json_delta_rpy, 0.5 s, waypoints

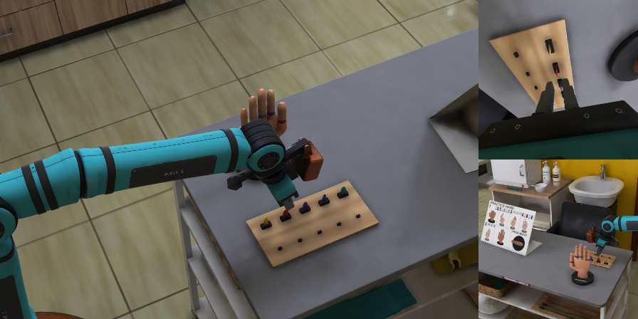R 697 175 75, 26 9 -96, -31 95 0, 17. Camera 501 -905 1480, 6 65 -75, 99 -13 -4

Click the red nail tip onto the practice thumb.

{"arm": {"position": {"x": 0.6, "y": -0.8, "z": -30.4}, "rotation": {"roll": -0.3, "pitch": 0.0, "yaw": -0.1}}}
